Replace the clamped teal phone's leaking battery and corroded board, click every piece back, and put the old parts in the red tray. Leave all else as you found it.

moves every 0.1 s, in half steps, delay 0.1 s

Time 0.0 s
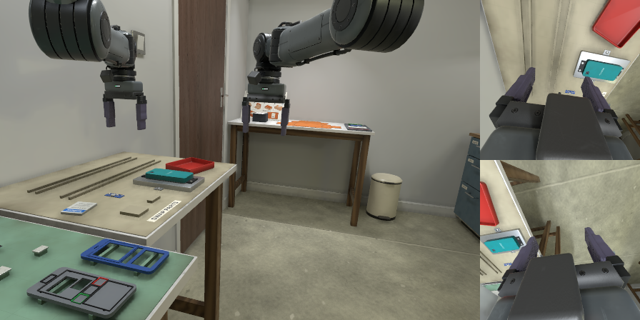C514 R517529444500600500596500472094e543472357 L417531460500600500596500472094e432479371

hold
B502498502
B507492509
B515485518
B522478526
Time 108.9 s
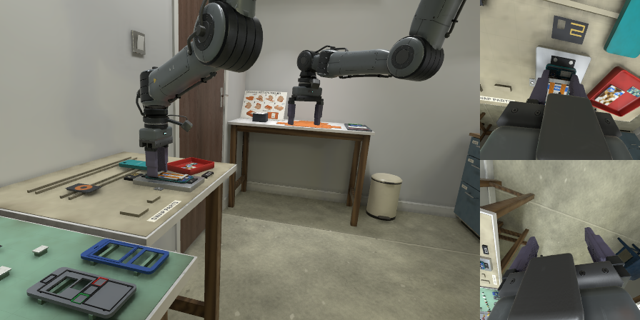C514 R559529510500600500597500524094e604478431 L442561447500600500528500596042e492480378

L502512499
hold
hold
L500506500
L500500500
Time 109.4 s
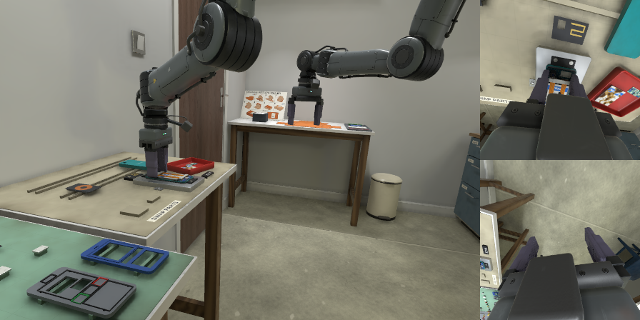C514 R559529510500600500597500524094e604478431 L442562447500600500528500596042e492480378

hold
L500500500500500500511
hold
hold
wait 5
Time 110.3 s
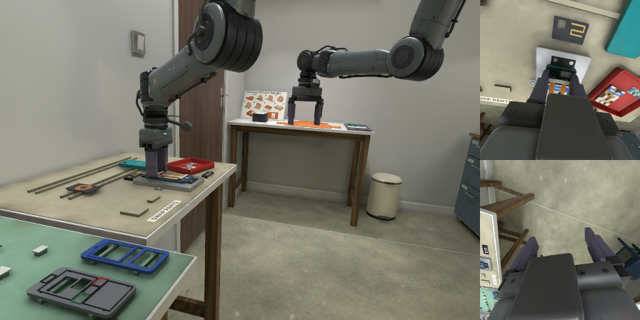C514 R559529510500600500597500524094e604478431 L442562447500600500528500596042e492480378

hold
hold
hold
hold
L503486501500500500510
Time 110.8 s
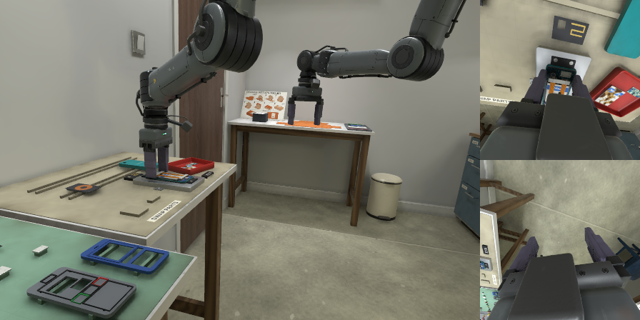C514 R559529510500600500597500524094e604478431 L442562447500600500528500596053e492480378

L508472504
L528474514
L550482526
L568490534
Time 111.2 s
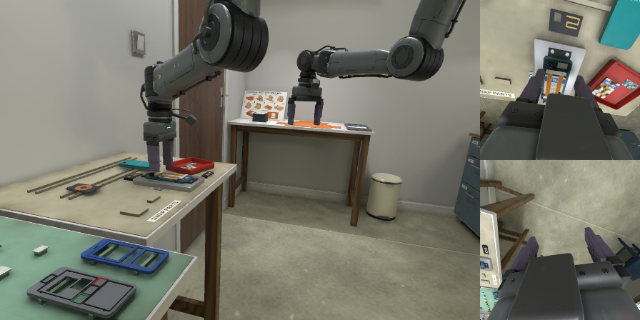C514 R559529510500600500597500524094e604478431 L448556450500600500528500596063e495480377

L578498538
L580500539
L580502539
L576506538
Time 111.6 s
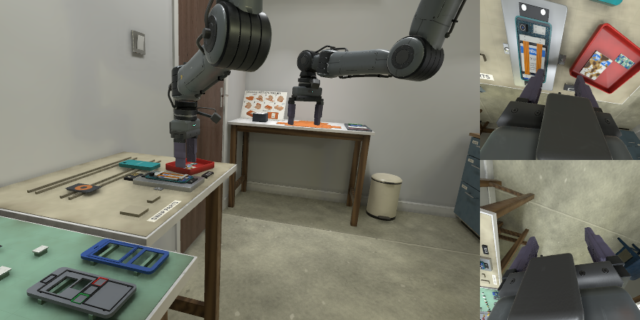C514 R559529510500600500597500524094e604478431 L465556459500600500528500596063e496480377

L568510534502502499500
L545518523
L523522511500500500500e487502511
L508516504
